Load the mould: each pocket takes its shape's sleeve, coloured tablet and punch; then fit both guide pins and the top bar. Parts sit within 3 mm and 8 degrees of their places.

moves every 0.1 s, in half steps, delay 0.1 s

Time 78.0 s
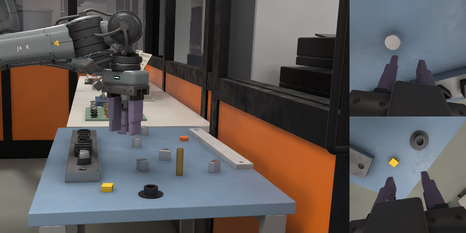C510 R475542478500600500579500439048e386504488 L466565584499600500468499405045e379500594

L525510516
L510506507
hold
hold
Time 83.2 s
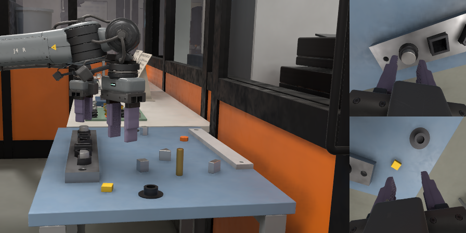C510 R472549480500600500563500422041e382504485 L426555598500600501469501405037e336504596

R473522516500568500500 L467474579500494500500
R472520517500570500500 L461490596499492502500
R477528513500564500500 L462496602499492502500
R483550508500544500500 L462490602500492500500
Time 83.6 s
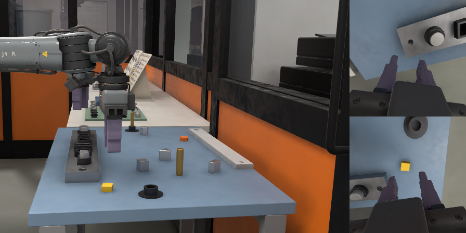C510 R466555483500600500516500401041e376503480 L419551618500600500474500403037e333503589

R489568505500526500500 L462480602501492498500
R492558504500514500500 L463470600502492501500e521504497
R498534503501506498500 L464466598502492501500e527506510
R502516501 L469470592502494501500e532506514
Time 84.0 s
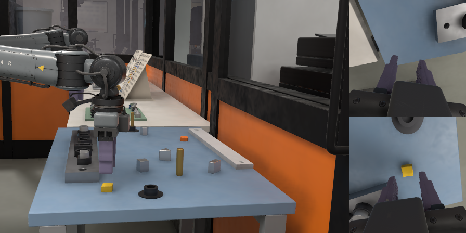C510 R465567484500600500502500400041e375502481 L410546640500600499480500402037e338503586

R500504500 L473476578502494501500e531504515
L481486555e521504516
L487496534500498500500e511502512
L493500517e504502508
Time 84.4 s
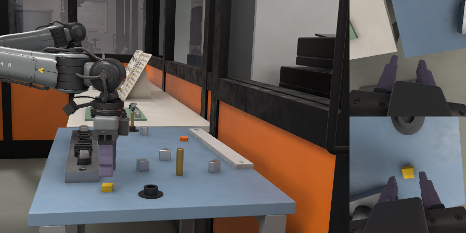C510 R464567484500600500503500400041e375502481 L406542653500600499483499401037e344504589

Le499500504
hold
hold
hold
hold
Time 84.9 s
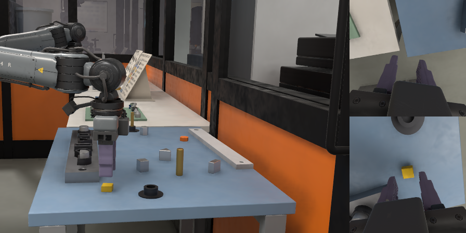C510 R464567484500600500503500400041e375502481 L405542653500600500484500401037e344504589

R500516500500506500500
R500530500499508502500
R499534502499506502500
R500530500500502500472
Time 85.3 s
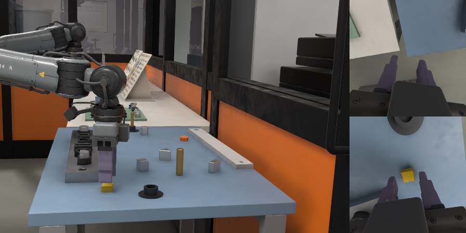C510 R465572484499600500498500400041e376502481 L405542653500600500483500401037e344504589

R500522500
R500512500
R500504500
R500502500
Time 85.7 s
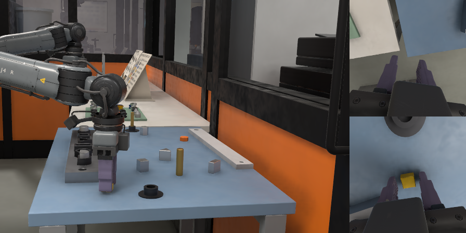C510 R465575484500600500498500400033e376503482 L405542653500600500483500401037e344504589

hold
hold
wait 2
R500486500
R498468506
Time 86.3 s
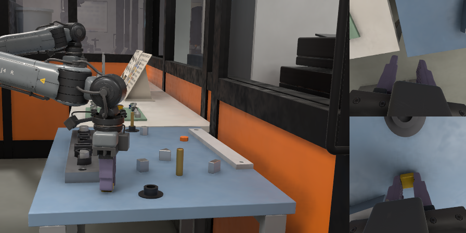C510 R464575484499600500498500400022e376503482 L405542653500600500483500401037e344504589

R491448525
R481434547500498500500
R471442577500494500500
R463460600500492500500
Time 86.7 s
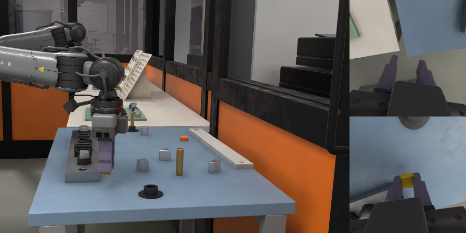C510 R462563492500600500500500400022e373501475 L405542653500600500483500401037e344504589

R461478611500492500500 L500500500
R459490614502492501500
R459496617502492501500
R459498617502492501500
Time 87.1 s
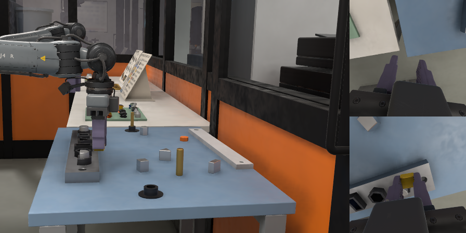C510 R453559516500600499506499400022e379502466 L405542653500600500483500401037e344504589

R460500615502494501500
R459500617502494501500
R459500617502492501500
R459502617502492501500
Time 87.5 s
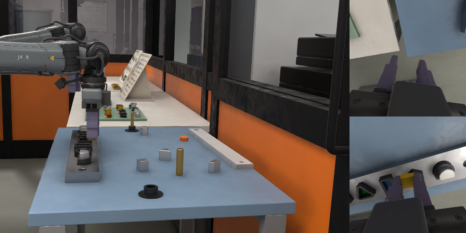C510 R444558542500600499511499401022e392504471 L405542653500600500483500401037e344504589

R459504617502492501500
R459506614502492501500
R461510606503492499500
R467512593501494498500
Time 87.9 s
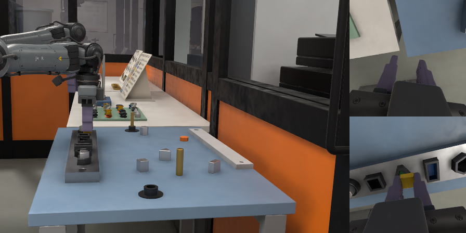C510 R435560567500600499517499402022e399504487 L405542653500600500483500401037e344504589

R477512564500496500500
R486510539
R495506516
R499502504
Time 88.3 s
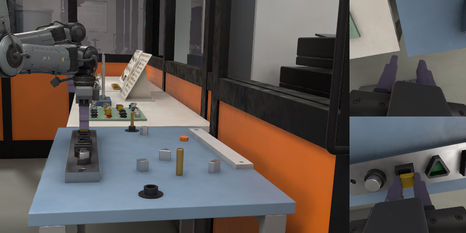C510 R430562580500600499520499402022e400503495 L405542653500600500483500401037e344504589

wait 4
R501500498
hold
hold
hold
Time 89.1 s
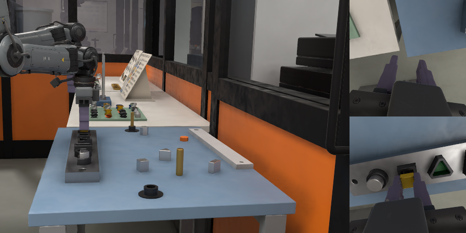C510 R431562580500600500520500402022e400504495 L405542653500600500483500401037e344504589

R498508499500498500500
R498514499
R497516501502498501500
R499514502502500501510
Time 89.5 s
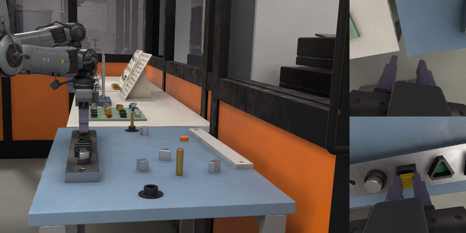C510 R430565580500600500521500402022e399504495 L405542653500600500483500401037e344504589

R500510500500500500508
hold
hold
hold
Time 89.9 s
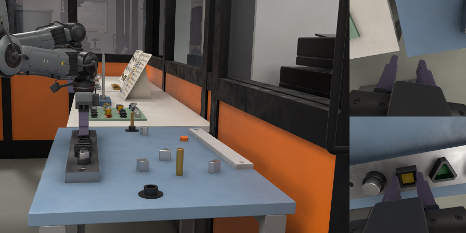C510 R430566580500600500521500402030e399504496 L405542653500600500483500401037e344504589

hold
hold
hold
R500480500
R504460498
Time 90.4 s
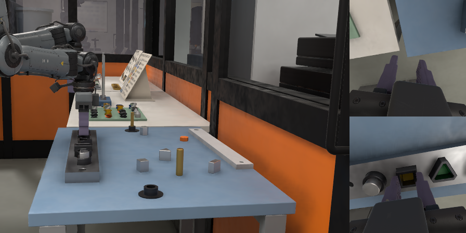C510 R430564580500600500521500402030e399504495 L405542653500600500483500401037e344504589

R531466489500504500500
R560484477500508500516
R584494467500512500500
R598496459500512500500
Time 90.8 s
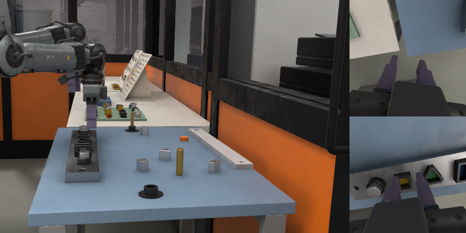C510 R442560575500600500515500401031e402504494 L405542653500600500483500401037e344504589

R604498458500512500500
R606500459498514499500
R606500459498514499500
R606502459500514500500
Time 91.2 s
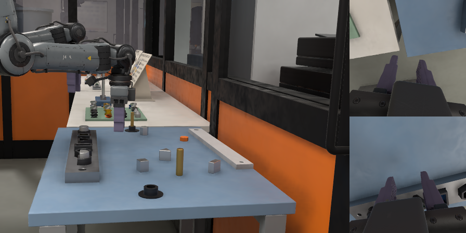C510 R466559566499600500505500400046e408503497 L405542653500600500483500401037e344504589

R604508458500514500500
R600514460499512497500
R591524464499512497500
R576530468500510500500
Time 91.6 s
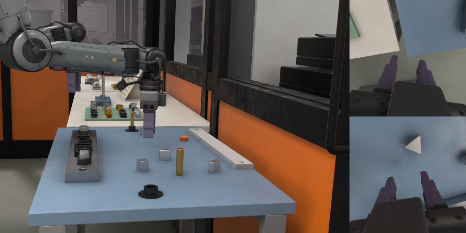C510 R487563557500600500495500400046e417500501 L406542653500600500483500401037e344504589

R552526479500506500500
R530518491499504497500
R512510496
hold
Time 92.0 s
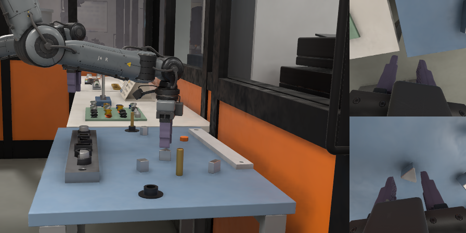C510 R495567554500600500492500400046e422498503 L405542653500600500483500401037e344504589

hold
hold
R497510501500502500500
R497520501
R497522501
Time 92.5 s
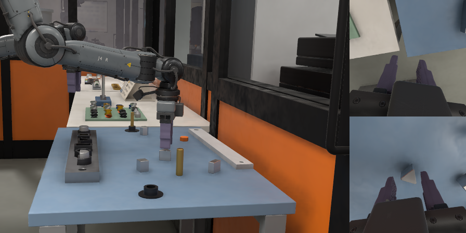C510 R495569554500600500491500400046e422498503 L405542653500600500483500401037e344504589

R499518502500500500472
R500514500
R500508500
R500504500
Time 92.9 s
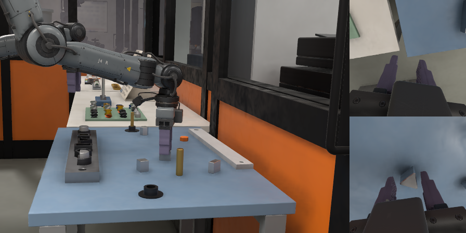C510 R495572554500600500491500400040e422497504 L405542653500600500483500401037e344504589

hold
hold
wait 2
R500486500
R493470500500498500500
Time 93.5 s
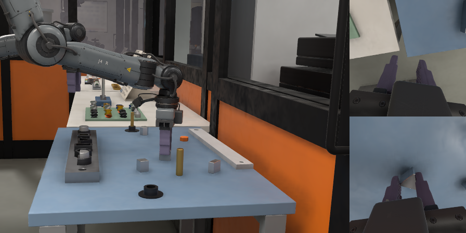C510 R495572554500600500491500400029e422497504 L405542653500600500483500401037e344504589

R468452505500488500500
R437444512500476500500
R408458516500466500500
R391474517499458502500
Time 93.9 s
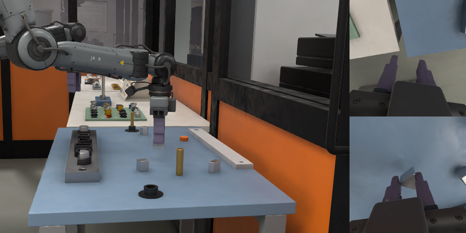C510 R485562556501600500504500400029e413501497 L406542653500600500483500401037e344504589

R384486520499456502500
R383494521499456502500
R381500520502454501500
R383500519502456501500
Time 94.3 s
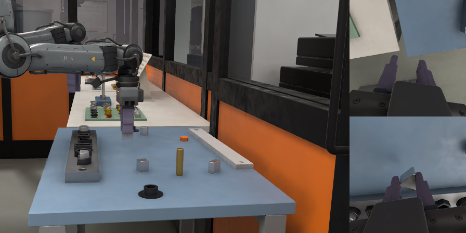C510 R460559560500600500537500407029e401504489 L405542653500600500483500401037e344504589

R391500517499458502500
R405500517499462502500
R432500513500474500500
R457500508500484500500
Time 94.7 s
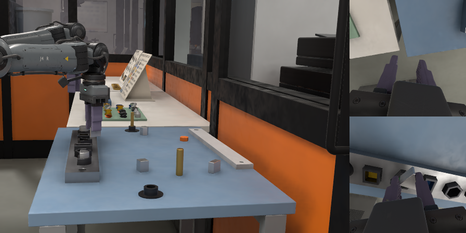C510 R437559564500600500563500422029e396505483 L405542653500600500483500401037e344504589

R482500502
R494500501
hold
hold
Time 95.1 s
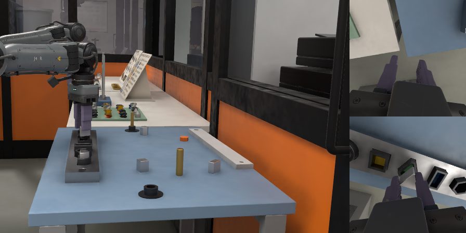C510 R433559564500600500566500425029e395505482 L405542653500600500483500401037e344504589

R502506501
R502514501
R500520500
R500520500
